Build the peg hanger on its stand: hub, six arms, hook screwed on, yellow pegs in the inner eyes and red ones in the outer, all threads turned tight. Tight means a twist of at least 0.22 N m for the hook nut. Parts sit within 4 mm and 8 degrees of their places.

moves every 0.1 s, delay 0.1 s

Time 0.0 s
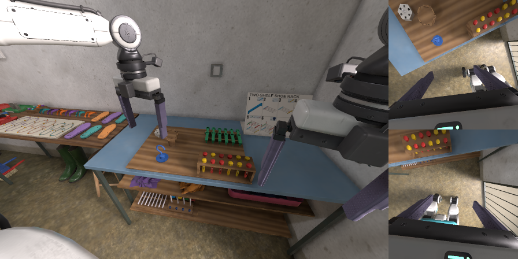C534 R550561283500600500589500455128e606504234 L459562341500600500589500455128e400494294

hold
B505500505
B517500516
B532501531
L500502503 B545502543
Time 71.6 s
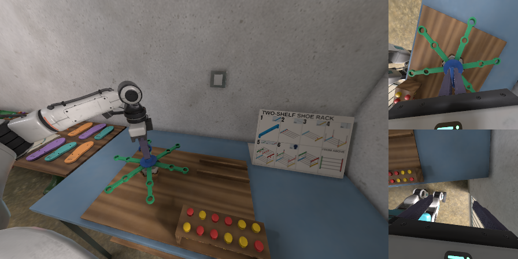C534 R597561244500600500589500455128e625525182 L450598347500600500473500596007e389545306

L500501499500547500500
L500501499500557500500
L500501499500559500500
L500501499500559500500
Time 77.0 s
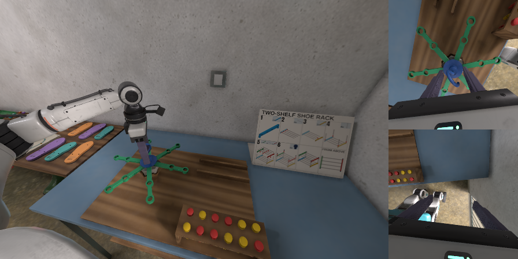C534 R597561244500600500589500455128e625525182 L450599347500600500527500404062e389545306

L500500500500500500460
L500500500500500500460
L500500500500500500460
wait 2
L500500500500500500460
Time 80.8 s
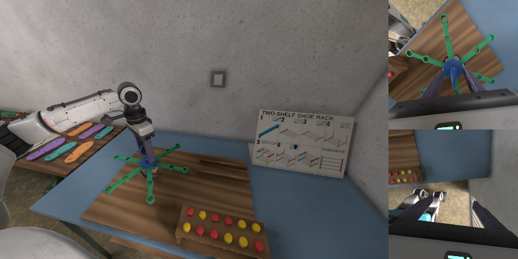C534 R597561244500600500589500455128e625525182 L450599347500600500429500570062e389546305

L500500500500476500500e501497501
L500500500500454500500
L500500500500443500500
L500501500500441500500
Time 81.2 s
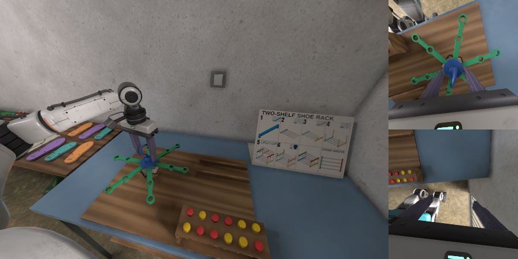C534 R597561244500600500589500455128e625525182 L450599347500600500402500519062e389546305

L500500500500442500500
L500500500500442500500
L500500500500442500500e499496500
L500500500500442500500
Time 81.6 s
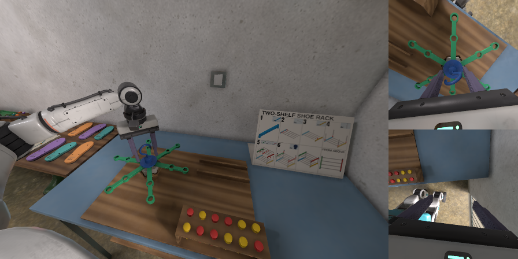C534 R597561244500600500589500455128e625525182 L450599347500600500430500428062e389545305

L500499501500441500500
L500500500500442500500
L500501500500442500500
L500500500500442500500
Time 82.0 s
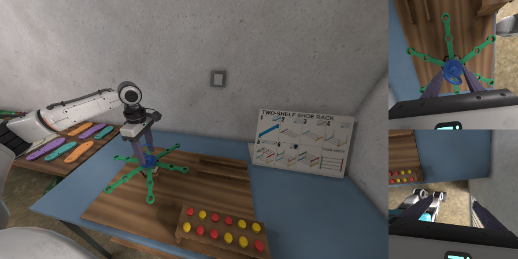C534 R597561244500600500589500455128e625525182 L450599347500600500511500401062e389545305

L500500500500442500500
L500500500500441500500
L500500500500441500500
L500500500500442500500e501497501
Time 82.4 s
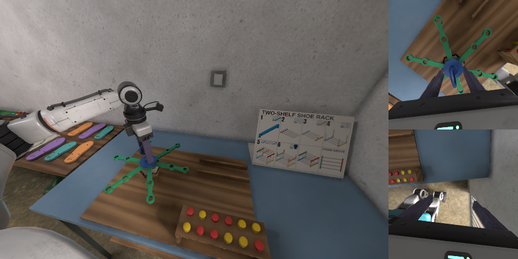C534 R597561244500600500589500455128e625525182 L450599347500600500578500437062e389546306

L500500500500442500500
L500500500500442500500
L500501499500442500500
L500500500500442499500
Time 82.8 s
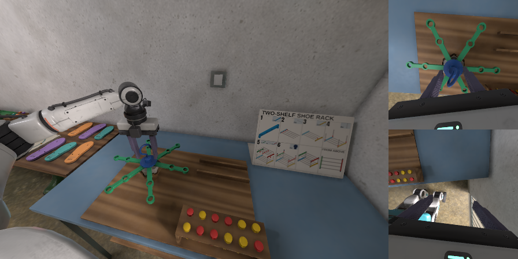C534 R597561244500600500589500455128e625525182 L450599347499600500595501531062e389546306

L500499500500442499500
L500500500500441500500
L500501500500441500500e501497501
L500500500500442500500
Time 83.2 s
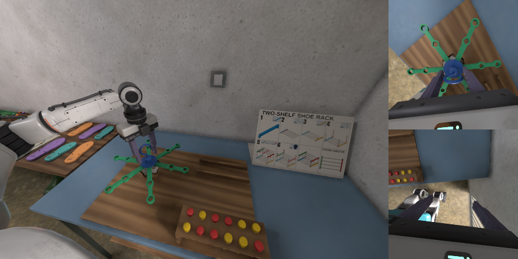C534 R597561244500600500589500455128e625525182 L450599347500600500546500589062e389546306

L499499500500442500500
L500500500500446500500
L500500500500466500500
L500500500
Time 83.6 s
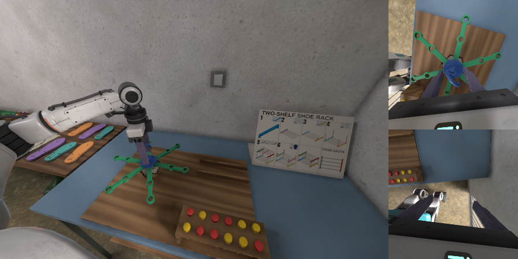C534 R597561244500600500589500455128e625525182 L450599347500600499475500597062e389546306

hold
hold
L500500500500500500460
L500500500500500500460
L500500500500500500460
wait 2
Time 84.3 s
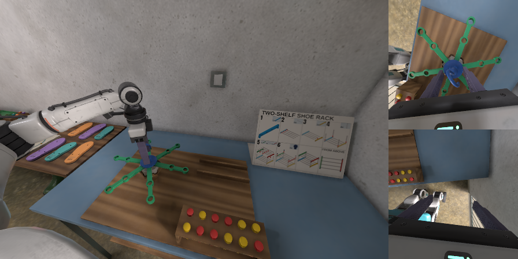C534 R597561244500600500589500455128e625525182 L450599347500600499474500596041e389546306

L500500500500500500460
hold
hold
hold
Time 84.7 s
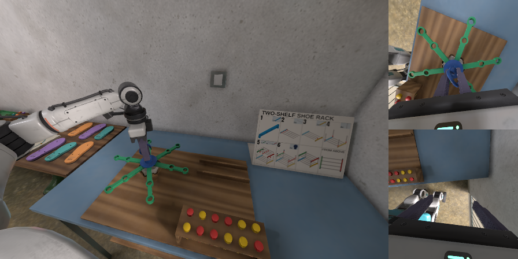C534 R597561244500600500589500455128e625525182 L450599347500600499473500596022e389546306

hold
hold
hold
L500501500500513500500
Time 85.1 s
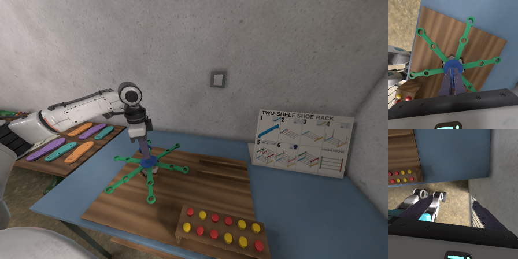C534 R597561244500600500589500455128e625525182 L450599347500600500474500596007e389546306

L500501500500537500500
L500501500500553500500
L500501499500558500500
L500501499500558500500e498497499
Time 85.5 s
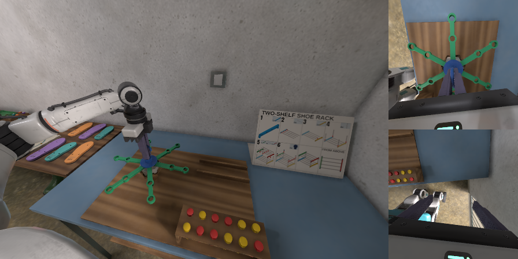C534 R597561244500600500589500455128e625525182 L450599347500600500542500591007e389546305

L500501499499558500500
L500501499499558500500
L500501499500559500500
L500501499500559500500
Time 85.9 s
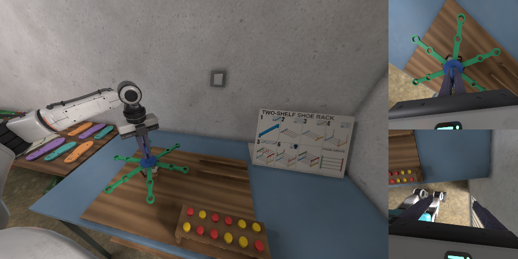C534 R597560244500600500589500455128e625525182 L450598347500600500597500525007e389545305

L500501499499558501500
L500502499499558501500
L499501499499558500500
L499501499500558500500e499498499
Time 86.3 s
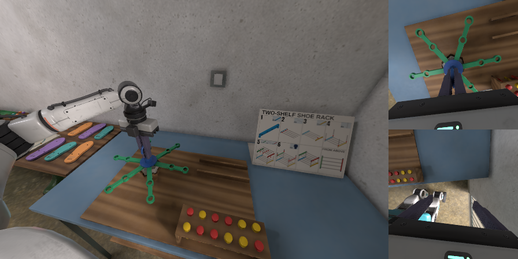C534 R597560244500600500589500455128e625525182 L450598347500600500587500451007e389546306

L499501499500559500500
L499501499500559501500
L499501499500558501500
L499501500499558501500
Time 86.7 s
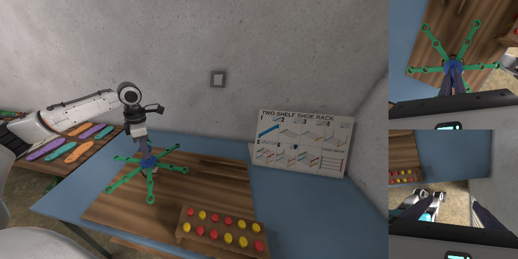C534 R597561244500600500589500455128e625525182 L450599347500600500517500401007e389546305

L499501500499558501500e499498500
L499501500500558500500
L499501500500558500500
L499501500500559500500
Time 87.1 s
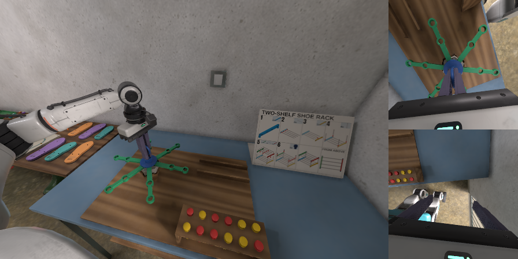C534 R597561244500600500589500455128e625525182 L450599347500600500434500424007e389545306

L499501500500559500500
L499501500500558500500
L500501500500558500500
L500501500500558500500e501497501
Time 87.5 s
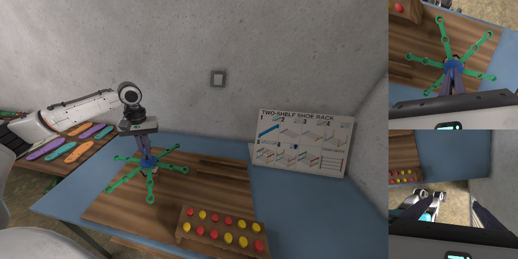C534 R597561244500600500589500455128e625525182 L450599347500600500400500503007e389546306

L500501500500558500500
L500501500500545500500
L500501500500522500500
L500501500500506500500
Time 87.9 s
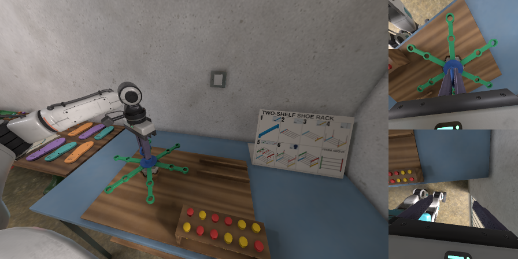C534 R597561244500600500589500455128e625525182 L450599347500600500427500569007e389545305

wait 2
L500501500500500500540
L500501500500500500540
L500501500500500500540
L500501500500500500540
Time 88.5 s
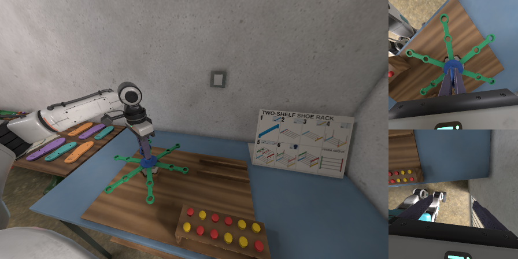C534 R597561244500600500589500455128e625525182 L450599347500600500429500571011e389545305

L500501500500499500540
L500500500500499500530
hold
hold
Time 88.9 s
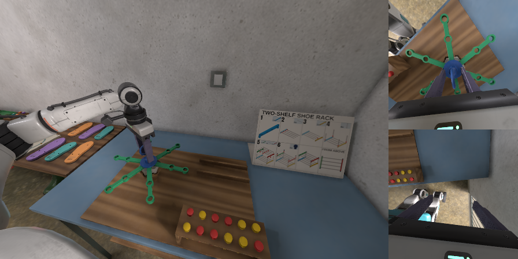C534 R597561244500600500589500455128e625525182 L450599347500600500429500570063e389546305

hold
hold
L501500500500487500500
L500500500500464500500
L500500500500447500500
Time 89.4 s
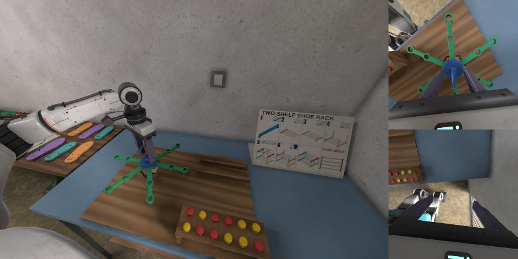C534 R597561244500600500589500455128e625525182 L450599347500600499413500550063e389546305

L500500500500442500500
L500500500500442500500
L500500500500442500500e501497501
L500500500500442500500
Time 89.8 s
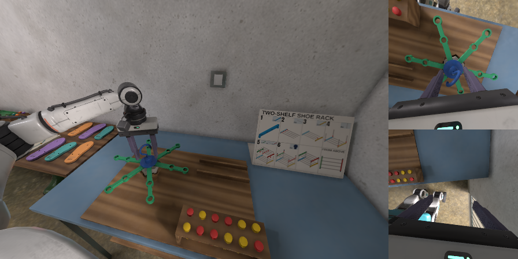C534 R597561244500600500589500455128e625525182 L450599347500600499406500465063e389546305

L500500501500442500500
L500500500500441501500
L500500500500441501500
L500500500500442500500
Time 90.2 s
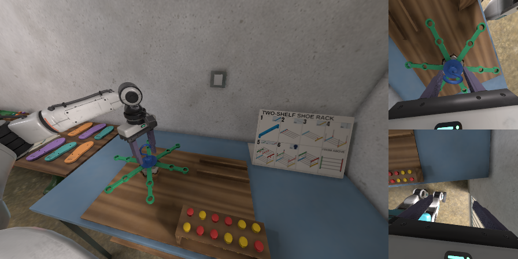C534 R597561244500600500589500455128e625525182 L450599347499600500468500405063e389546306

L500500500500442500500
L500500500500442500500e498497499
L500500500500442500500
L500499500500442500500
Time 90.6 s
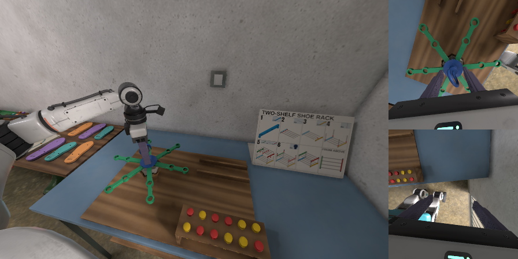C534 R597561244500600500589500455128e625525182 L450599347500600500562500422063e389545305

L500500500500442500500
L500501500500441500500
L500500500500441500500
L500500500500442500500
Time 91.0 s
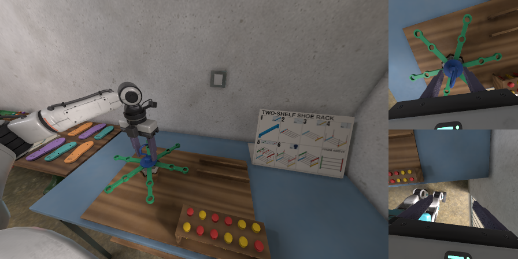C534 R597561244500600500589500455128e625525182 L450599347500600500600500499063e389546305

L500500500500442500500
L500500500500442500500e498497499
L500500500500442500500
L500500500500442500500
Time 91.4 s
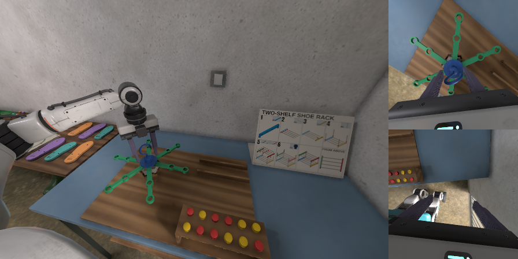C534 R597560244500600500589500455128e625525182 L450599347499600500564501577063e389545306

L500500500500442500500
L500500500500442500500
L500500500500441500500
L500500500500455500500
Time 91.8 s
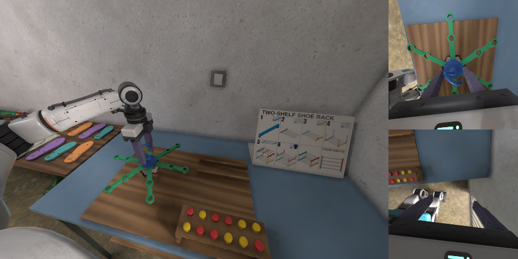C534 R597560244500600500589500455128e625525182 L450599347500600499492501600063e389546306

L500500500500479500500
hold
hold
L500500500501500500500
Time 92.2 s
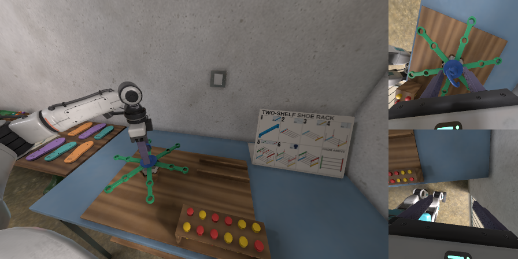C534 R597560244500600500589500455128e625525182 L450599347500600499474501596063e389546306

hold
L500500500500500500460
L500500500499500500460
L500500500500500500460
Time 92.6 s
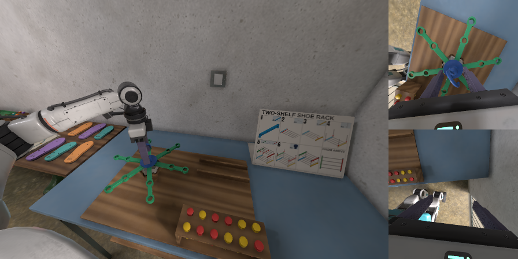C534 R597560244500600500589500455128e625525182 L450599347500600499473500596063e389546306

hold
L500500500500500500460
L500500500500500500467
hold
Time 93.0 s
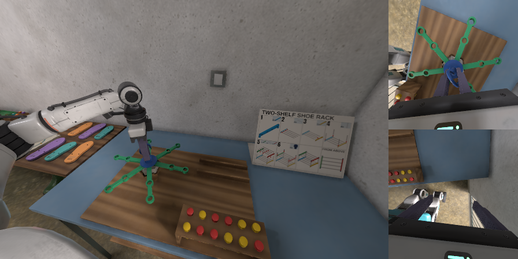C534 R597560244500600500589500455128e625525182 L450599347500600500473500596016e389546306

hold
hold
hold
L500501500500513500500
